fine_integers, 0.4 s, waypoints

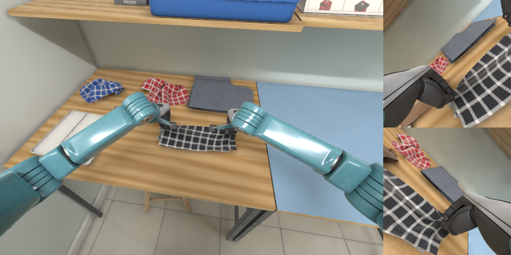R 584 -68 840, 6 0 -100, 100 0 6, 0, tips 16 43 123, 21 56 125, 5 55 124. L 575 176 841, 6 -1 -100, -100 1 -6, 0, tips 16 -41 123, 20 -56 125, 4 -55 124. Base. Head 9 49. Camera 156 12 1332, 65 10 -75, 15 -99 0
58437,-6788,83970,21924,21878,714,0,1641,4316,12251,2143,5648,12494,460,5481,12407,57523,17649,84109,-21869,22024,-711,0,1581,-4071,12326,1990,-5591,12498,398,-5493,12422,0,0,0,1513,8513

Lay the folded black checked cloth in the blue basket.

58919,-6529,83584,21962,21917,606,0,1756,5937,11500,2027,4251,11915,482,5050,12203,58039,17856,83741,-21931,21893,-596,0,1789,-6020,11497,1963,-4171,11892,454,-4948,12183,-4,-9,-2,1516,8513
